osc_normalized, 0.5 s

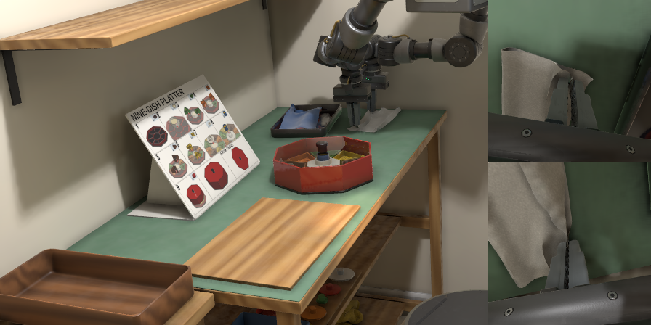R 510 -223 24, 7 -2 -100, 96 26 6, 2. L 463 -54 24, -1 -5 -100, 96 26 -2, 6. Base. Camera -870 1877 695, 65 -69 -31, -74 -66 -10

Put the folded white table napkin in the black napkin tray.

[0.000, 0.000, 0.000, 0.000, 0.000, 0.000, 1.00, 0.025, 0.003, 0.025, -0.007, 0.002, 0.000, 0.68, 0.000, 0.000, 0.000]
